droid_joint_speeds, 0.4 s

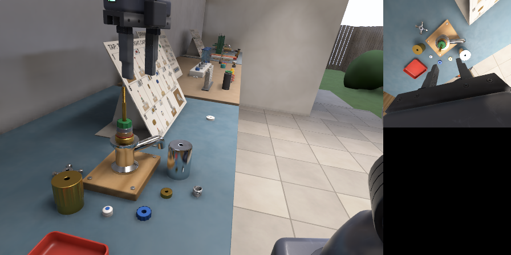R joints 36 22 74 0 84 1, 413 -260 1103, -1 0 -100, -60 -80 0, 46. Torso joints 488. Camera 353 172 1194, -10 -90 -42, -99 6 11

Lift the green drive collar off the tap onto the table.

[-0.05, 0.29, 0.04, 0.00, -0.33, 0.00, 0.58, 0.000]
